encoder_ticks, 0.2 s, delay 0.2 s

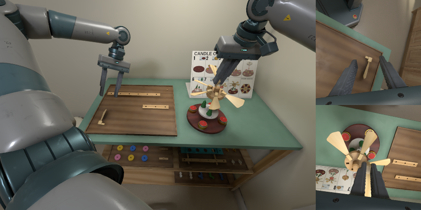R joints 100 1 -74 81 -90 95 42, 609 153 291, 16 20 -97, -64 77 5, 11. L joints -16 112 6 108 -59 102 90, 336 543 190, -52 -7 -85, -82 33 47, 55. Torso joints 657. Base. Head 40 43. Camera 118 57 567, 56 47 -68, 64 -77 0
3188,2056,1211,2968,1022,3129,2522,11,1863,3324,2117,3271,1378,3204,3076,55,657,0,0,2048,2503,2536

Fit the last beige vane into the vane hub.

3201,2003,1189,2780,1041,3174,2789,0,1886,3295,1988,3436,1055,3073,2949,55,657,0,0,2048,2503,2536
